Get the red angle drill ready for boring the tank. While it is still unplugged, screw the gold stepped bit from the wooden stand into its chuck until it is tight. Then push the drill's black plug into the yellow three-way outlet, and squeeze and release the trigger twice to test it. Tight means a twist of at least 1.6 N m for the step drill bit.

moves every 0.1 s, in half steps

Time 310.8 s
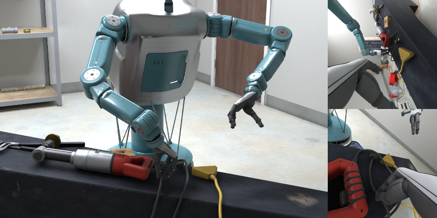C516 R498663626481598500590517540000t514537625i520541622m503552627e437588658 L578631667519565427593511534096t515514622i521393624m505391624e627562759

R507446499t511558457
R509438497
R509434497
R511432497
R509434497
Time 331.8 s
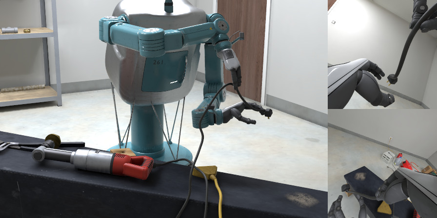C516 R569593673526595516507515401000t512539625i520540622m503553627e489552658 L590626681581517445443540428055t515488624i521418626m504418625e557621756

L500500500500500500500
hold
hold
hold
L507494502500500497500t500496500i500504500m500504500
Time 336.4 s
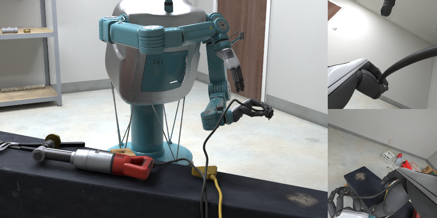C516 R569593673526595516507515401066t515506624i521587626m504588625e489549658 L599621679585510448450547427003t514460622i520455620m501430628e562619753

R497492497e497486497
R494484497 Li499520486m504534484
R492474497
R489466494 L500502503503508506500
R487464490500498500500 L499508504507520513500
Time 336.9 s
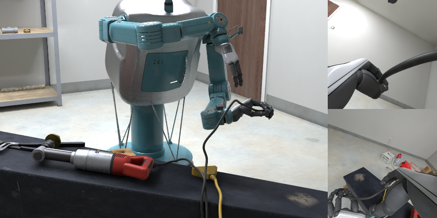C516 R567587672527595516507515401066t515506624i521587626m504587625e488546657 L599622679583513445446547430003t513460622i520455619m505429629e563620754

R483470488497490500500 L496514507510530519500
R476480484497482500500 L494514508511532520500
R472492477496474501500 L491514508512532519500
R469502474496468501500 L491514508514534517500
R468506475494464500500 L493514507514534517500
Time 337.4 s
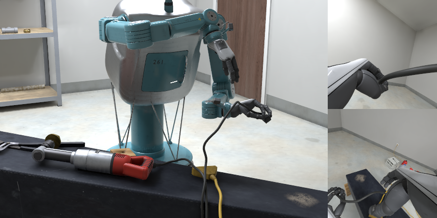C516 R560584667523596518527512404066t515506624i521587626m504587625e478544652 L596626680560532427422543454003t513460622i520455619m505429629e569621770

R466506474494462500500 L493514507515532516500e542492552
R465506473493462501500 L490514507517532514500
R466508471493464501500 L490514507515532513500
R466508474493464501500 L487514507515532513500
R466508474496464501500 L487514507515534510500
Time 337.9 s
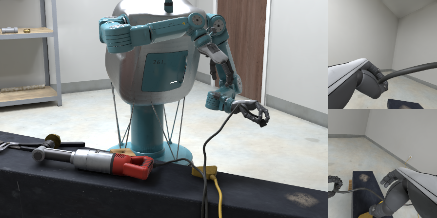C516 R551586660516597519557506418066t515506624i521587626m504587625e462547647 L592631681533549419409538485003t513460622i520455619m505429629e579618782

R466508474496464501500 L487514507517534509500
R468508473494464500500 L486514505517534509500
R468508473493464501500 L484514504518534507500e551472523
R466506474493462501500 L484514504517532506500e552470519
R468508475496464501500 L483514503515532504500t510455469i499518488m500535484
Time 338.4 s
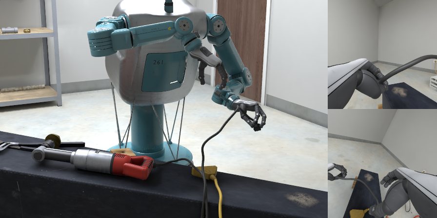C516 R542588653509598518581503441066t515506624i521587626m504587625e447550645 L587635682507563423407532518003t513460622i520455619m505429629e591612789

R472510477496464501500 L482512504517534503500t509460475i499515491m500533486
R479516481494466500500 L482512504517534503500t507465481i499511494m500530488
R487520487494470500500 L480514503517534500500m500531487
R493524493496472501500 L479514501516534499500t507464480i499512493
R499528496494472503500 L479514501516534499500
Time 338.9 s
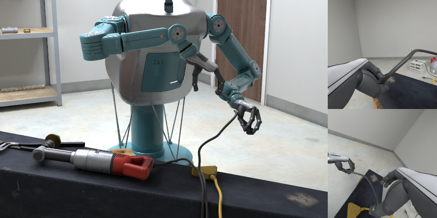C516 R538593649504599515594502466066t515506624i521587626m504587625e441553645 L581639683485574434417527549003t514461623i521455620m503430629e601605791

R500530497496472501500 L479512501516532499500i499513493
R500528497496472501500 L476514501514532497500t507463479e537468486
R499528499496472501500 L476514501514534495500t508459475i499516490m502532486e534470484
R500528497494472500500 L477514500514534495500t509454469i499519487m502534484
R500522497497478500500 L482510501511526497500t510451464i499522484m503535483
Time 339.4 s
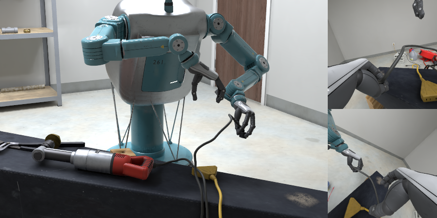C516 R538600649500599511600501491066t515506624i521587626m504587625e442557646 L575644684472583451436522574002t514461623i520455620m502431629e609598788

R499510499 L490504501504514499500
hold
hold
R500500500
L499500501501502501500
R500504500497496500500 L484502504504514499500
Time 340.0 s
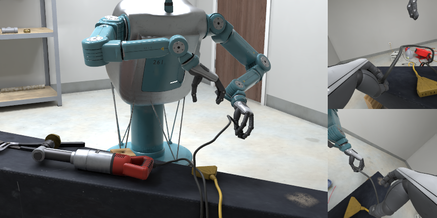C516 R538601648499599511600502493066t515506624i521587626m504587625e442558646 L574644684470583454439521577002t514460623i520455620m501431630e610596787

R500510500497494500500 L472506508504526496500
R500512500500492500500 L464508509504532493500
R501512501500492500500 L463508511504534493500
R503510500499492501500 L463508508506534494500
R501510499497492500500 L462510506504534493500
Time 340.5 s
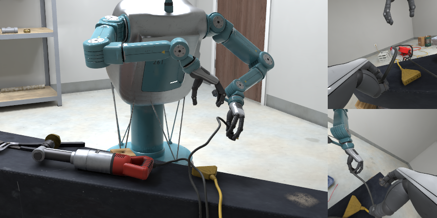C516 R538604648498600510600502500066t515506624i521587626m504587625e443559646 L564646687464588468465520592002t514460623i520455620m501431630e614593784

R500512500499492499500 L463510505504534493500
R500512500500492500500 L460512505503534494500
R501510501499492501500e504498499 L463512502502532493500
R501510501499492501500e504498499 L463514502502532493500t512464471i499520486m502520488
R501510499497492500500e503502500 L465512501502532493500t510468477i499516490m502519490
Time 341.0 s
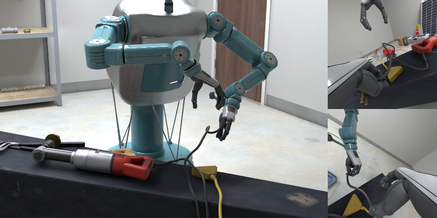C516 R538607648497600508600502508066t515506624i521587626m504587625e444560646 L554650688463591480495519598000t511449618i520458619m504446625e616592777

R501512499499492499500e504504501 L465512501500534492500t509473482i499512493m502516492
R501512501500492500500e504504501 L465514498500534492500t508478487i499509495m501515493
R500510500500492500500 L466516497500532492500t507483492i500505498m502512495
R500510500499492501500 L468516495500532492500t506486494i499504498m504509496
R500510500497492500500 L468514495499532493500t506484492i498507497m503510495
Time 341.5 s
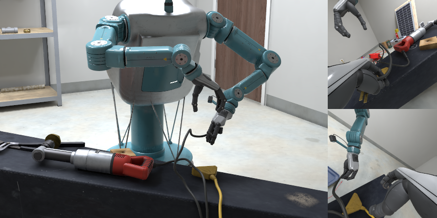C516 R538609648497600507599502515066t515506624i521587626m504587625e445561646 L545654688466594491525519595000t514447619i521455621m504448625e617589765

R501512501497492500500 L469514494499532493500e501476438
R500512500500494500500 L470516492499532493500t506483491i499512494m502512494e498474432
R500512500500494500500 L475516491496532493500t508479487i500516491m503513493e495472432
R501512499499492501500 L475518491496532493500t508475483i499519488m503515491e491472431
R503510500497492500500 L476516490497532494500t509471478i498521486m503517490e486468428
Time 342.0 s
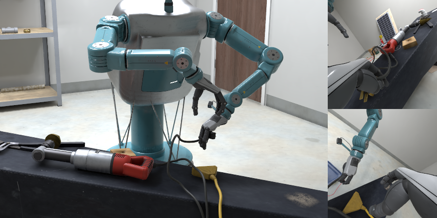C516 R538612648496600505598503522066t515506624i521587626m504587625e446563647 L538659686470595497552519583000t513444618i521456621m503449625e615583748

R501510501499492499500 L478516488497532494500t510468474i498523483m503518489
R500510500500492500500 L480516486496532493500t510468473i498524483m502519488
R500512500499492501500 L483518486496532496500i498523484
R500512500499492501500 L485518484496532496500
R500510500499492499500 L488518484496532496500
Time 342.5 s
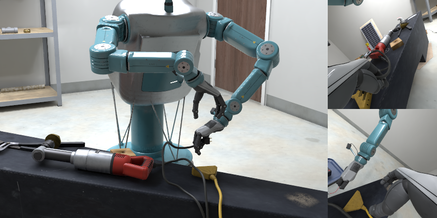C516 R538615648495600504596503529066t515506624i521587626m504587625e448564647 L533663683474597501574520564000t514443617i520457620m504450624e608574729

R503510500499492499500 L489516483496532496500
R503510500499492501500 L493516482494532497500
R501510501499492501500 L496516479496532499500
R500510500499494501500 L497516480496530499500t509470475i498521485m502517489e451494461
R500508500499496499500 L499510487499520499500t508474481i498518489m502515491e472500480
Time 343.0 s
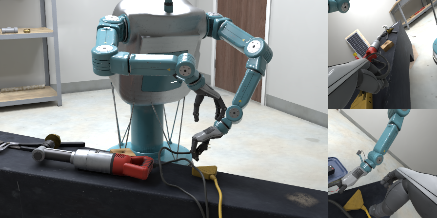C516 R539618648495600503594504535066t515506624i521587626m504587625e449566647 L532668678476597503589520541000t514443617i520457620m503450624e595569715

Lt506480487i499514492m502512493
Lt505485491i499510495m502510494
Lt506484491i499511494
Lt507479486i499515491m502512493
Lt506475482i498517490m499515491
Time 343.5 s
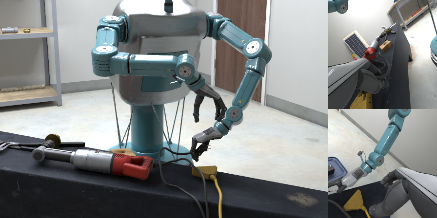C516 R539618648496600502594503535066t515506624i521587626m504587625e449566647 L532668677477597504590520540000t514444617i521457620m505450624e594569714

R494502500t500504500i500498500m500497500 Lt507471477i498520487m500516490
R474508505500508497500t500509500i500492500m500491500 Lt509468473i498523484m501518489
R455514511500516494500t500512500i500489500m500488500 Li498523483
R435520516500522492500t500511500i500489500m500488500
R425524520500526492500t500510500i500489500m500493500
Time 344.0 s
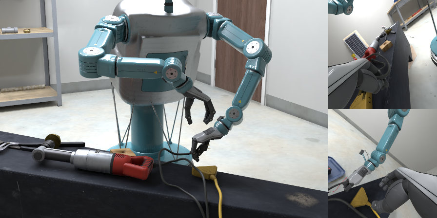C516 R529622651500600502597499523041t515519624i521575626m504574625e437568648 L532668678476597504589520540000t514443617i520458620m504452624e594569714

R416526523500528489500t500502500i500494500m500495500 Li498522484
R416526523500528489500t500503500i500496500m500496500
R416526523500528489500t500500499i500498500m500499500
R416526523500528489500t501515496i500489497m500495498
R416528523500528489500t500502500i500500499m500499500
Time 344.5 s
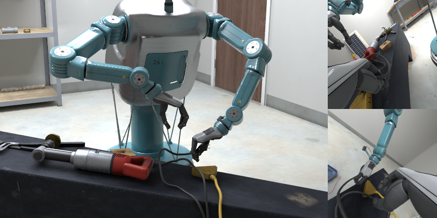C516 R507628657511599500599489498023t516529623i521564624m504568624e410569658 L532668678476597504589520540000t514443617i520458620m504452624e594569714

R420528521499526490500t500508499i500495499m500496499
R433530517500522492500t499495502i500505501m500501501
R452534513500518494500i500504501
R474540508500510497500m500502501
R491544503500504497500
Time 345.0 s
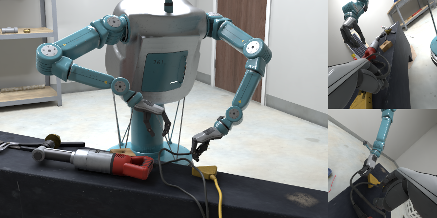C516 R495637660517598498597483482029t515525624i521569625m504569625e395569670 L532668678476597504589520540000t514443617i520458620m504452624e594569714

R503548500
R506550500e517524495
R508548500
R509546497
R507540499
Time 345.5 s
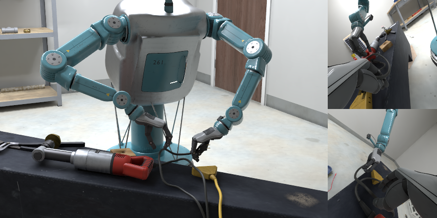C516 R496648660518598498597482482030t515525625i521569625m504569625e398575669 L532668678476597504589520540000t514443617i520458620m504452624e594569714

R506530500
R503516500
hold
hold
Rt500502500m500499500
R500504500t500506500i500495500m500495500
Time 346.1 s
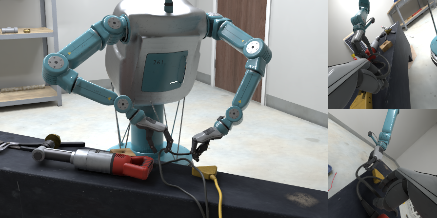C516 R497652660518598498597482482028t515526625i521569625m504568626e400578669 L532668677476597504589520540000t514443617i520458620m504452624e594569714

R500508500t500506500
Rt500505500i500495500m500494500
Rt500505500i500495500m500494500
Rt500505500i500495500m500494500
Rt500505500i500495500m500494500
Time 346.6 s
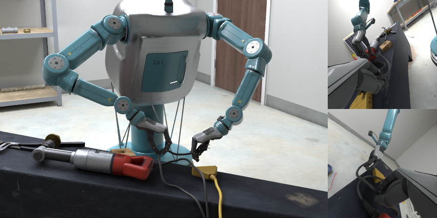C516 R497653660518598498597482482011t515534625i521561625m504559626e400578670 L532668678476597504589520540000t514443617i520458620m504452624e594569714

Rt500505500i500495500m500494500
Rt500505500i500495500m500494500
Rt500506499i500494500m500493499
Rt500503499i500493499m500492498
Ri500492499m500491498
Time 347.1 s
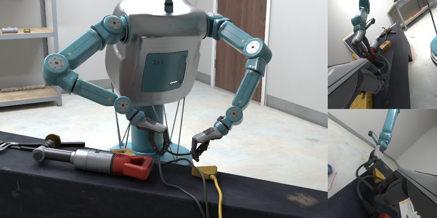C516 R497653660518598498597482482006t515533626i521555626m504554627e400578670 L532668678476597504589520540000t514443617i520458620m504452624e594569714

Ri500492498m500497498
Ri500493498
Rt501518495i499492497m501493497
Rt502527491i498486494m501490496
Rt503534486i497481491m501488494
R500500500501502501500 L500498500
R507494507501506504500 L504492499
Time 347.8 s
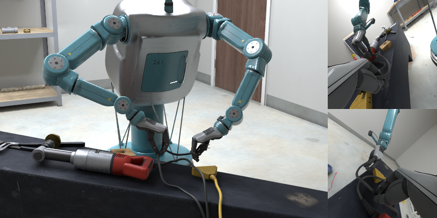C516 R497653660517598498597483481005t515532626i522552626m504551627e400578670 L532668678476597504589520540000t514443617i520458620m504452624e594569714

R515486516501510510500m501488494 L510486496
R522482520501514513500 L514482495
R524480522503518511500 L514480495e513486504
R525480520503520511500i498481491 L513480496t509470476i498520486m502515490e513486507
R524482519503520511500 L511480495t509471476e510486504
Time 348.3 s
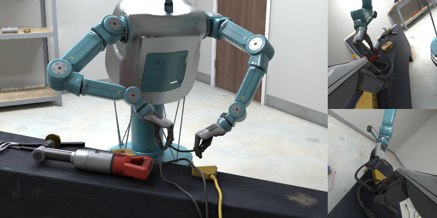C516 R502649665508600499595492469004t515532626i521552626m501551626e404584670 L536663676477597503590520540000t514443617i520458620m504452624e597566715

R527482519504522510500 L511480495e510484502
R527482519504522510500t504534486 L511482495t508475481i498517489m502513492e510484502
R528480517505524511500 L513480493e508484503
R528480517505524511500 L513478493t509471476i498520486m502515490e510484504
R531480517505526511500 L511480495t510469473i498522484m502516489e510484504
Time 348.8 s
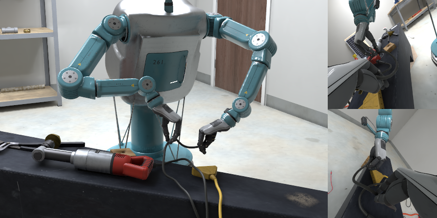C516 R508644669498600502587503450004t514532626i520552626m501552627e415592669 L539658675477597503590520539000t514442617i520458620m504452624e600562716

R532482516507526510500i499481491 L510482496t509469474e508486503
R534482515507526510500 L511480495e508484503
R522488509504518507500 L507484496e506490503
Rm504487493
R501500501 L497498500
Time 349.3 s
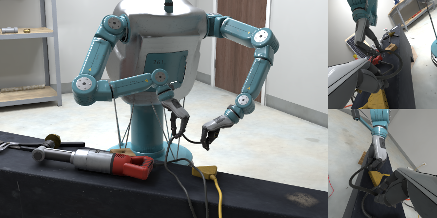C516 R513641672491599507576511437004t514532626i521551626m501552627e427597667 L542655674477597504590520539000t514442617i520458620m504452623e601559717

hold
R500500500 L500500500500500500500
hold
hold
hold
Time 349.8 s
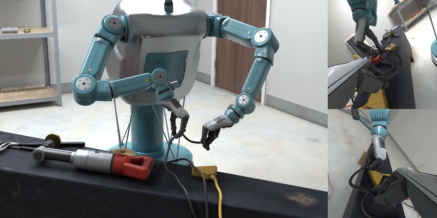C516 R513641672491599507576511436005t515532626i521551626m502553628e427597667 L542655674477597503590520539000t514442617i520458620m504452623e602559717

hold
R502490493501512501500 L507492496500486500500
R499480484504522501500 L517486492500474500500
R499476482506528503500 L523482492500466500500
R499476482506530503500 L521480490500466500500
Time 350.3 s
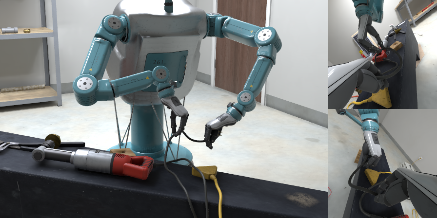C516 R512638669491599510568514428005t514532626i521551626m502553628e429597667 L545652672477597500583520552000t514442617i520458620m504452623e606558721

R499476482506530503500 L523480492501466501500
R497476480506528503500 L521482490501466501500
R497476480506528503500 L521482490500466500500
R497476480506530503500 L521482490500466500500
R497476480506530503500 L523482492500466500500
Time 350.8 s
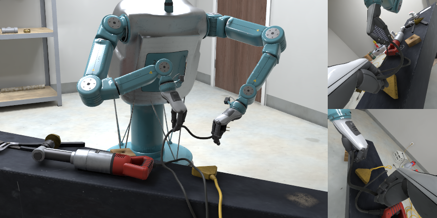C516 R512631665492598517546519414005t514532626i521551626m502553628e433598666 L551648670477597493564520574000t514442616i520458620m504452623e614559730

R497476480506530503500 L523482492500466500500
R497476480506530503500e524492488 L523482492500468500500
R497476480504528504500e523482481 L521482490500468500500
R497476480504528504500e519474476 L521484490500466500500t508473479i498519488m502514491
R497476483506528503500e516472476 L521484490500468500500t507477483i498516490m502512492
